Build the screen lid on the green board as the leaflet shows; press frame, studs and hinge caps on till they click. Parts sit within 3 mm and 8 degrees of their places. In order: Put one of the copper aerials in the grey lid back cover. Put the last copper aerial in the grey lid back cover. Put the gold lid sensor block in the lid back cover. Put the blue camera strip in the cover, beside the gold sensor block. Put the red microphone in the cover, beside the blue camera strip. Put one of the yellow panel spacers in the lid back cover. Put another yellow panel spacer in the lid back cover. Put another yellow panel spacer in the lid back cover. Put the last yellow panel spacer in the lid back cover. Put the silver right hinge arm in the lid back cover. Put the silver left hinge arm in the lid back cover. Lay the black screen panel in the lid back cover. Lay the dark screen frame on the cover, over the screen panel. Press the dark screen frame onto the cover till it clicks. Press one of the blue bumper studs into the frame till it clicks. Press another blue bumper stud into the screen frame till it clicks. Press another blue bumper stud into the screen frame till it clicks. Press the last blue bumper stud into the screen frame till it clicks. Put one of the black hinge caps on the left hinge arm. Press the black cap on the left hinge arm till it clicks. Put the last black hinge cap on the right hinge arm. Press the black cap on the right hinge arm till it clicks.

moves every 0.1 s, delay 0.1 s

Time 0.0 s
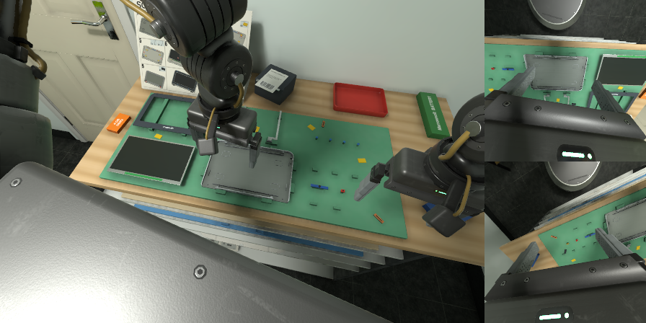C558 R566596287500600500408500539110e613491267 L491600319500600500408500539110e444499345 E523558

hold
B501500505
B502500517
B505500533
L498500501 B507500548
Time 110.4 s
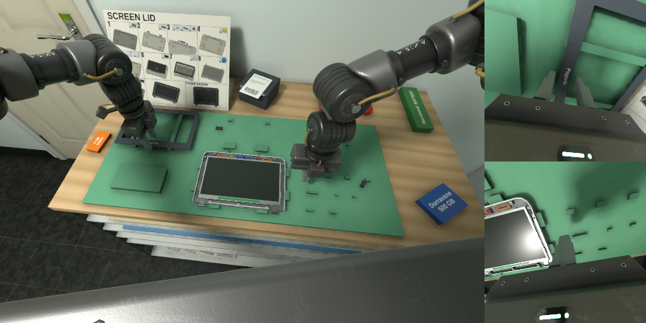C558 R544642326500600500599500489000e594540336 L425648363500600500511500599038e395554317 E493558

hold
hold
L499500500501500500476
L499500500
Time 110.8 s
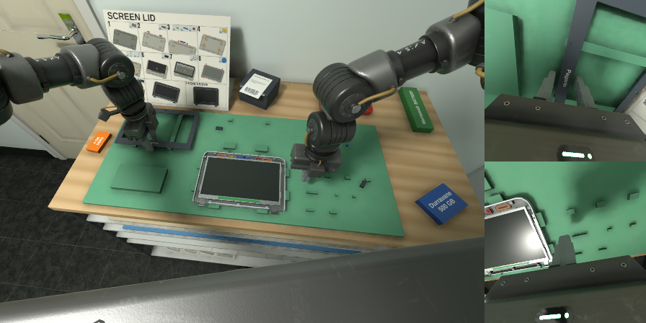C558 R544642326500600500599500489000e594540335 L426650363500600500511500599038e396555317 E493558

L500500500500500500500
hold
hold
hold
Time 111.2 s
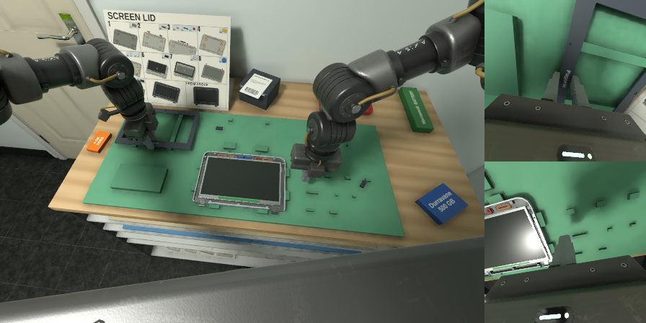C558 R544642326500600500599500489000e594540336 L426650364500600500511500599023e395555317 E493558

L500493500
L500486499
L503485497
L507488494
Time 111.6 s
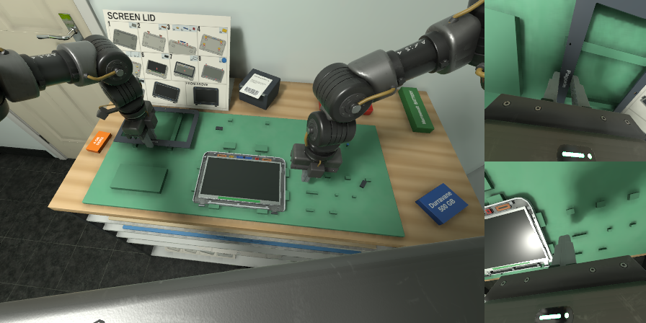C558 R544642326500600500599500489000e594540335 L426647364500600500511500599023e395553317 E493558

L513490491
L520492487e504487503
Re500499500 L528496480e508487504
L535498475
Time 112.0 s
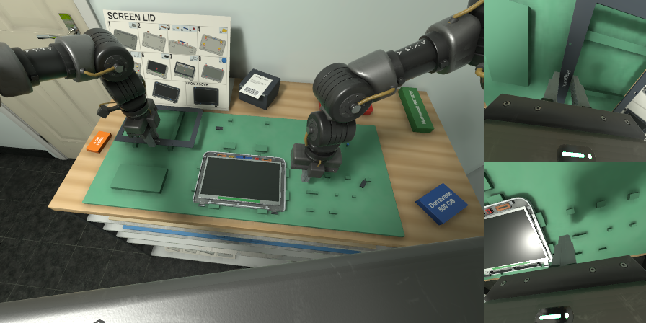C558 R544642326500600500599500489000e594540335 L431643360500600500511500599023e395550317 E493558

L538500472
L539500472
L540500472
L541500472e524496509
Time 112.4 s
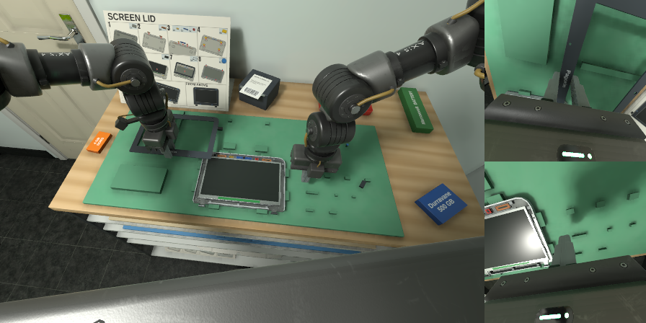C558 R544642326500600500599500489000e594541336 L447643349500600501511499599023e399550319 E493558

L541500471e529490509
L540499471
L540499471
L540501471
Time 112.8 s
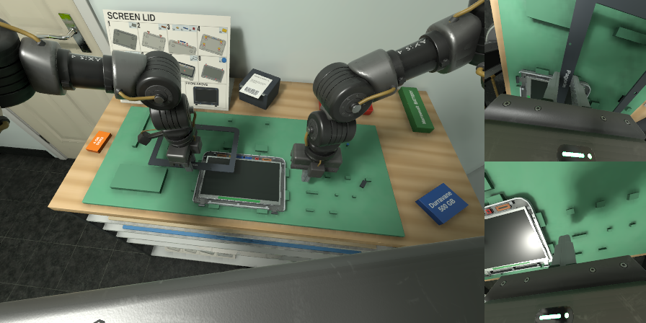C558 R544641326500600500599500489000e594540335 L464642336500600501511499599023e411547323 E493558

Re500500500 L540500472e539497506
L540500472e542491505
L539501473e540498503
L536505474e537506502
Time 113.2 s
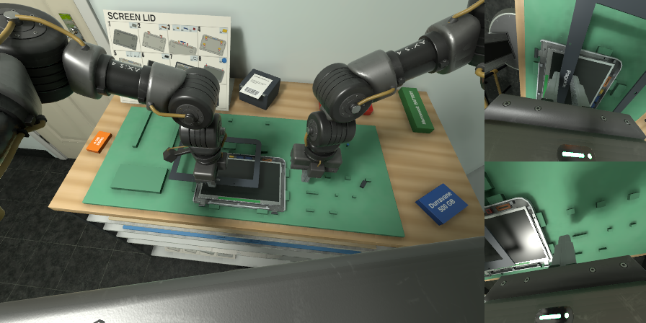C558 R544642326500600500599500489000e594540335 L481643324500600500511500599023e427547325 E493558

L530511478
L523515483
L516513489
L510508493
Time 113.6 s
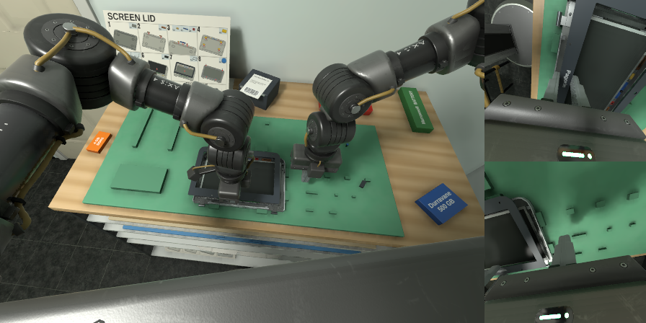C558 R544642326500600500599500489000e594540336 L494647315500600500511500599023e441551325 E493558

L504504497
hold
hold
hold
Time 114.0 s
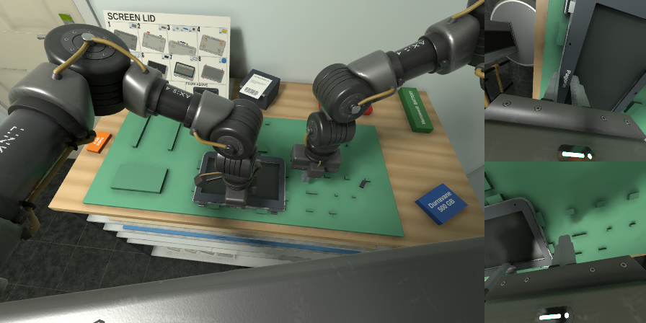C558 R544642326500600500599500489000e594540336 L497649313500600500511500599023e444554325 E493558

hold
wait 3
L500500500
L500501500
hold
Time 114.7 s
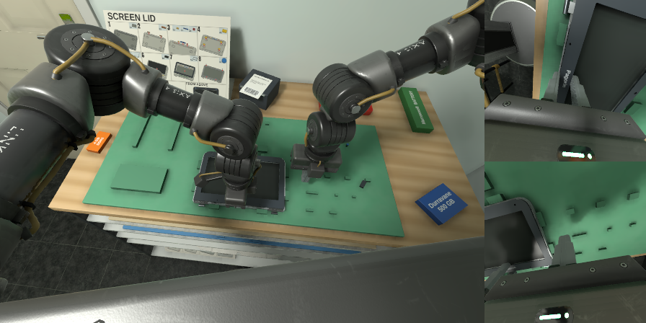C558 R544642326500600500599500489000e594540336 L497649313500600500511500599023e444554325 E493558

hold
L500500499500500500510
L500500499500500500507
hold
hold
